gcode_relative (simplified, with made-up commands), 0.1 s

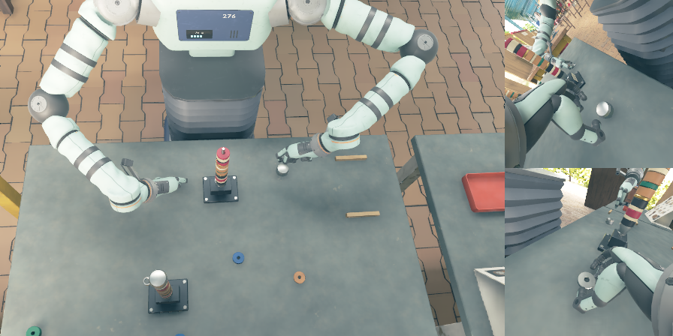R 399 -141 4, -47 -1 -88, -1 100 0, 26, tips 13 13 91, 13 66 91, 5 36 62. L 382 214 70, 0 0 -100, -1 100 0, 28, tips 13 -12 90, 13 -68 91, 5 -37 62. Base. Camera 899 -54 1142, -42 13 -90, 9 99 10

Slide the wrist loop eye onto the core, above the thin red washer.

T1 G91 G1 X0.0 Y0.0 Z0.0 A0.0 B0.0 C0.0 S25.1
T2 G91 G1 X0.0 Y0.0 Z0.0 A0.0 B0.0 C0.0 S28.5
